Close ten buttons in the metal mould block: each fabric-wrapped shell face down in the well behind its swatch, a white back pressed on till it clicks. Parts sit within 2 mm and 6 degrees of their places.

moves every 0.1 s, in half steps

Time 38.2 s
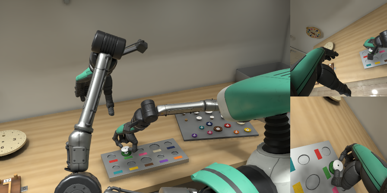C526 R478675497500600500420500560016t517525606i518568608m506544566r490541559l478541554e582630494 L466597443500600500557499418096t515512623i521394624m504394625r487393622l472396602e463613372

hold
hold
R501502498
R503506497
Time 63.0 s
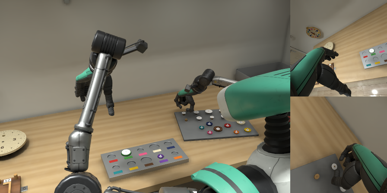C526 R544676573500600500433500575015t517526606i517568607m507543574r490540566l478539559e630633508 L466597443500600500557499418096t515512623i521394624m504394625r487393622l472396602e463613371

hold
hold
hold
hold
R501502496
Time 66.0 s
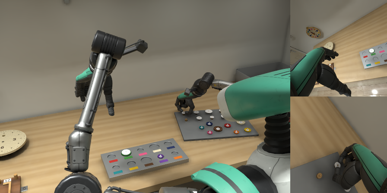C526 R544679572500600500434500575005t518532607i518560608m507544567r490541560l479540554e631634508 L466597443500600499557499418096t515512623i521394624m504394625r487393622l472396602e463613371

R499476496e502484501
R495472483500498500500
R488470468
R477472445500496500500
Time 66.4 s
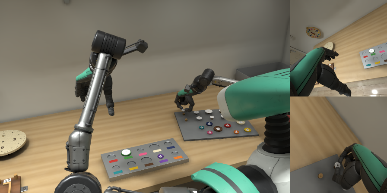C526 R542674569500600500433500574005t518532607i518560608m507544567r490541559l479540554e632631508 L466597443500600500557499418096t515512623i521394624m504394625r487393622l472396602e463613371

R468478424500494500500
R463484410500494500500
R463488403500494500500
R462490401498494499500
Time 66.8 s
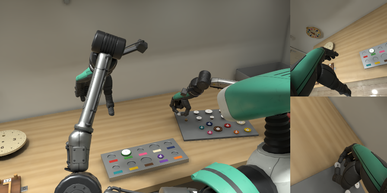C526 R535670551500600501430499571005t518532607i518560608m507544567r490541559l479540554e633630508 L466597443500600499557499418096t515512623i521394624m504394625r487393622l472396602e463613371

R460494400498494499500
R460496400498492499500
R460500400498492499500
R460500400500494500500
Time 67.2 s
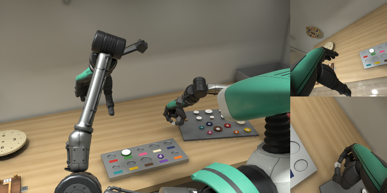C526 R527669529500600500426500568005t518532607i518560608m507544567r490541559l479540554e630629508 L466597443500600499557499418096t515512623i521394624m504394625r487393622l472396602e463613372

R460502400500494500500
R460504400500494500500
R462508401498494499500
R463510408498494499500
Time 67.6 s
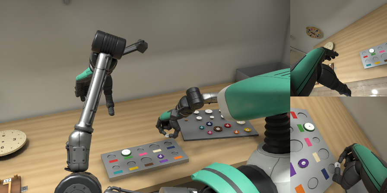C526 R519670510500600501424499565005t518532607i518560608m507544567r490541559l479540554e621629508 L466597443500600499557499418096t515512623i521394624m504394625r487393622l472396602e463613372

R466514417500494500500e453496496
R473516433500494500500
R481516448500494500500
R488516468500494500500
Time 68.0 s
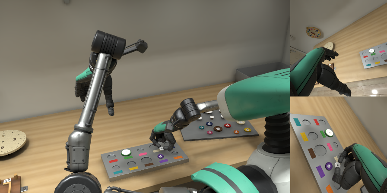C526 R512673492500600501421500561005t518532607i518560608m507544567r490541559l479540554e612629507 L466597443500600500557499418096t515512623i521394624m504394625r487393622l472396602e463613371

R494516483
R498510493498498499500
hold
hold
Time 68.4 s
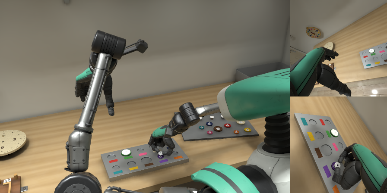C526 R511676490501600500420500560005t518532607i518560608m507544567r490541559l479540554e611630507 L466597443500600500557499418096t515512623i521394624m504394625r487393622l472396602e463613371

R500498500
hold
R500498500
hold
R500498500
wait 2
R500502500
R500506500
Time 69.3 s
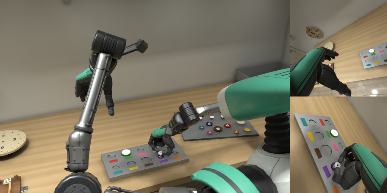C526 R511676490500600500420500560005t518532607i518560608m507544567r490541559l479540554e611630507 L466597443500600500557499418096t515512623i521394624m504394625r487393622l472396602e463613371

R500510500
R500510500
R500508500
R500508500
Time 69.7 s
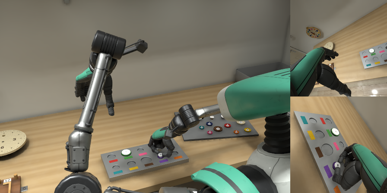C526 R511678490500600500420500560005t518532607i518560608m507544567r490541559l479540554e611631507 L466597443500600500557499418096t515512623i521394624m504394625r487393622l472396602e463613371

hold
hold
hold
Rt500501499i500498499
Rt499500500i500499500
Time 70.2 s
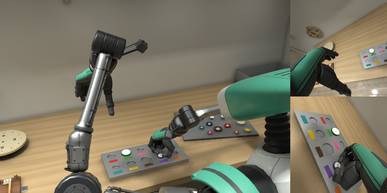C526 R511678490500600500420500560005t518532607i518560608m507544567r490541559l479540554e611631507 L466597443500600500557499418096t515512623i521394624m504394625r487393622l472396602e463613371

Rt500499500i500501500
Rt500498500i500502500
Rt501497500i500503500
Rt500497500i499504500m500500502r500500502l500500502
